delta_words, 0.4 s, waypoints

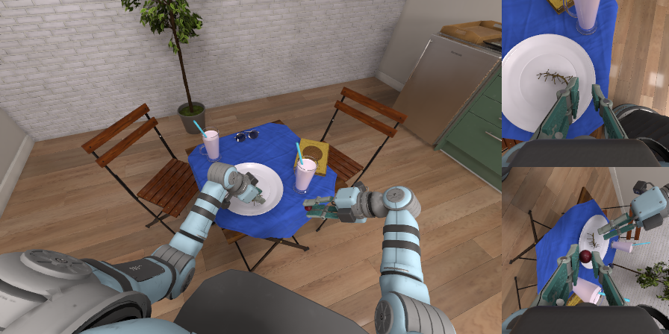R 182 564 363, -66 65 38, -54 -76 37, 21. L 25 623 441, 42 85 31, 58 1 -82, 22. Camera 1433, 0 73 68, 100 0 0

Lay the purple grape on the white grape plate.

R right 0 close 2 L right 46 up 38 near 21 tipnear 1 cw 26 tipright 3 open 5
